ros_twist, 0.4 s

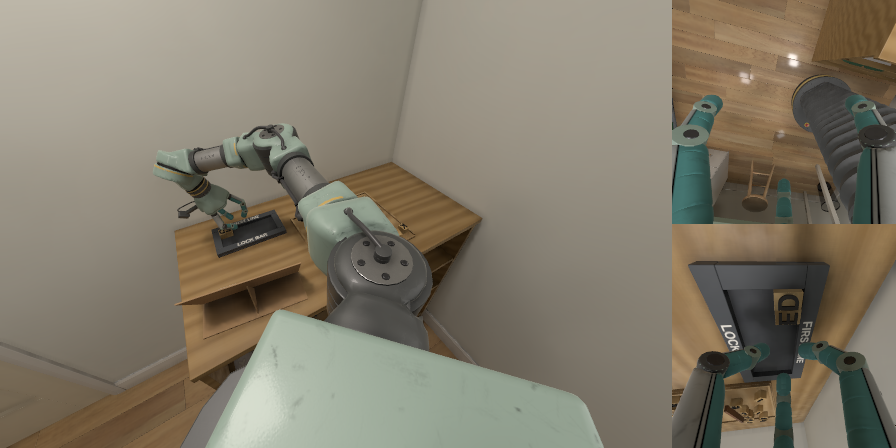R 520 -521 917, -17 -31 -93, 29 -92 26, 38, tips 0 -27 147, 24 14 147, -24 13 146. L 423 161 1088, 0 0 -100, 0 -100 0, 142, tips 0 82 147, 71 -41 147, -71 -41 147. Base. Head -74 43. Camera 50 -80 1413, 20 -70 -68, -96 -27 0

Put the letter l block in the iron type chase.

right_twist: {linear: {x: -0.232, y: -0.136, z: 0.010}, angular: {x: 0.05, y: 0.03, z: -0.16}}
right_gripper: {position: 0.038}
right_thumb: {thumb_x: 0.000, thumb_y: 0.000, thumb_z: 0.000}
right_index: {index_x: 0.000, index_y: 0.000, index_z: 0.000}
right_middle: {middle_x: 0.000, middle_y: 0.000, middle_z: 0.000}
left_twist: {linear: {x: -0.001, y: -0.002, z: 0.001}, angular: {x: 0.00, y: 0.00, z: 0.00}}
left_gripper: {position: 0.142}
left_thumb: {thumb_x: 0.000, thumb_y: 0.000, thumb_z: 0.000}
left_index: {index_x: 0.000, index_y: 0.000, index_z: 0.000}
left_middle: {middle_x: 0.000, middle_y: 0.000, middle_z: 0.000}
cmd_vel: {linear: {x: 0.000, y: 0.000}, angular: {z: 0.000}}
head: {pan: 0.00, tilt: 0.00}
